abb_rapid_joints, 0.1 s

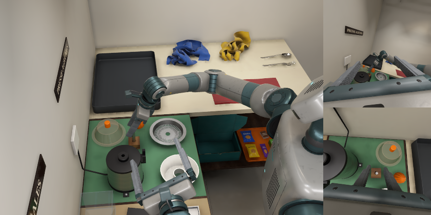R joints 48 52 -40 115 -124 93 38, 639 -340 891, 42 4 -91, 10 -99 0, 50. L joints 42 11 -1 144 -105 87 31, 475 26 1200, 36 -93 -7, -85 -36 39, 128. Torso joints 663. Camera 386 616 1948, 9 -72 -69, -99 -12 0
T_ROB_R: MoveAbsJ [47.9,52.2,-40.1,114.9,-124.1,93.0,38.4], vmax, fine, tool0;
T_ROB_R: g_MoveTo 49.9;
T_ROB_L: MoveAbsJ [41.8,10.7,-1.2,143.7,-105.1,87.1,30.8], vmax, fine, tool0;
T_ROB_L: g_MoveTo 128.0;
Set_torso [662.8];

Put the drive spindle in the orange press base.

T_ROB_R: MoveAbsJ [44.1,53.7,-40.8,113.6,-123.6,86.7,31.1], vmax, fine, tool0;
